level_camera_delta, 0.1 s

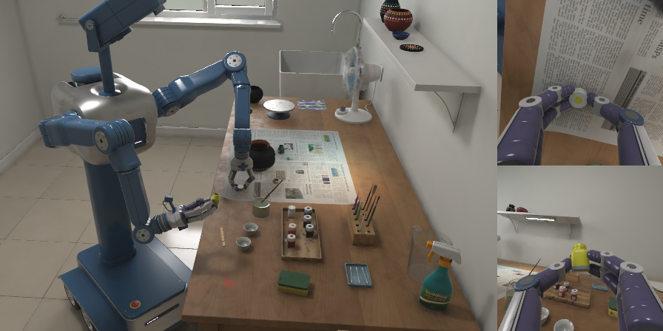R -109 820 1190, 92 -37 15, 9 -18 -98, 19, tips 0 -18 144, 12 18 146, -12 18 146. L -17 1012 1596, -1 100 4, 98 0 20, 16, tips 0 17 145, 12 -16 146, -12 -18 146. Camera 1028, 1 50 87, 100 -1 0

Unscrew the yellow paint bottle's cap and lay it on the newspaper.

R501500500500500500485t500526486i500478491m500478490 L500502501500500500485t500478489i500517492m500518493
